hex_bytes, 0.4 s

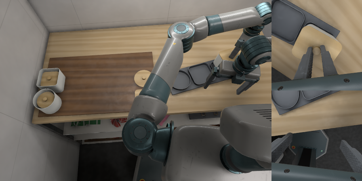R 355 698 340, 0 100 0, 98 0 -22, 128. L 492 773 576, 0 100 0, 60 0 80, 20. Base. Camera 922, -3 90 43, 100 4 0

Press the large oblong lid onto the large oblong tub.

8008008008008008000008077FB825800800800FFF800800800
